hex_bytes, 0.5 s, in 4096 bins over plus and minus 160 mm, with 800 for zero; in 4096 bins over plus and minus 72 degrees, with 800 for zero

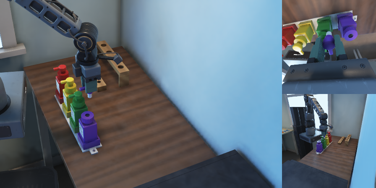R -140 767 1012, 1 100 1, 44 0 -90, 27. Base. Camera 1728, 3 62 79, 100 -5 0

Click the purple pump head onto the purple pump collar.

68AAD2867800800800D54800800800
